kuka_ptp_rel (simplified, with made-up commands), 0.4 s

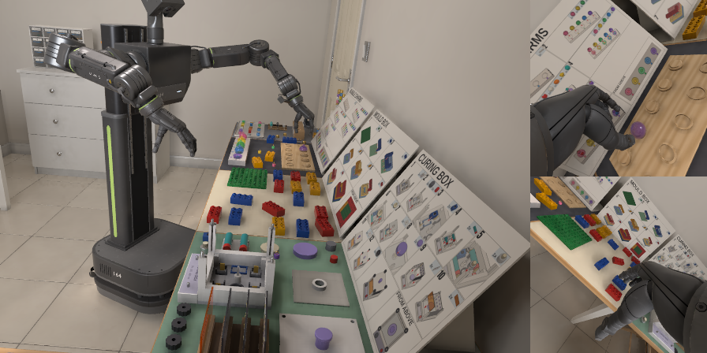R joints -35 107 24 80 131 -51 -43, 519 -484 167, 0 0 -100, 87 49 0, 81, tips 13 -10 103, 18 89 104, 3 90 105, -11 90 102, -24 88 86. L joints 107 42 -123 90 68 -46 63, 631 220 91, -1 0 -100, -100 -2 1, 30, tips 13 -10 104, 12 -69 105, 5 -37 62, -8 -34 55, -18 -33 50. Torso joints 635. Base. Camera 1171 -1316 515, -39 85 -36, 90 44 8

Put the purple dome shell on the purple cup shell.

L: PTP_REL {A1 -0.79, A2 -0.04, A3 0.02, A4 -0.35, A5 -0.65, A6 0.48, A7 0.27}
L: GRIP(29.8)
